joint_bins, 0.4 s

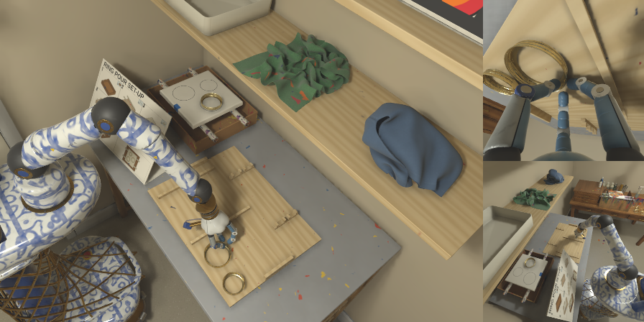R joints 38 48 -12 94 3 18 -71, 443 -450 28, 15 -34 -93, 91 41 0, 14, tips 0 -14 147, 13 7 147, -14 8 146. Torso joints 581. Base. Camera 52 -883 1185, 44 45 -78, 77 -63 8

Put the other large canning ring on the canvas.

128 129 128 128 128 128 128 0 128 133 128 123 126 128 132 126 128 128 128 128 128
